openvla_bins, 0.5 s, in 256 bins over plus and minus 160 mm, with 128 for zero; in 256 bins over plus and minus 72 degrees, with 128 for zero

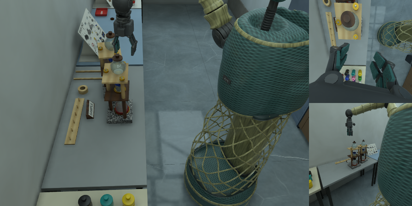R -141 -259 1262, -3 72 69, 98 17 -14, 70. Base. Camera 1972, 2 -72 -69

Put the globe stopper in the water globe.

done
